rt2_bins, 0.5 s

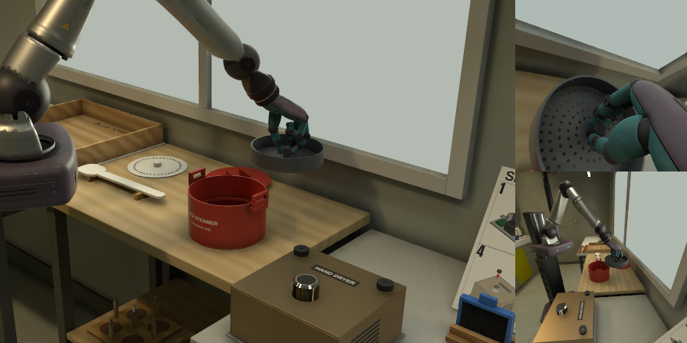R 624 89 188, 1 0 -100, 100 2 1, 9, tips 15 33 124, 25 55 125, 6 59 125, -10 41 57, -22 41 52. Base. Camera 88 -1333 735, 29 88 -37, 95 -30 2

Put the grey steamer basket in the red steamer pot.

0 45 122 114 128 129 129 255 128 128 128 128 128 128 128 128 128 127 129 127 127 129 127 128 128 128
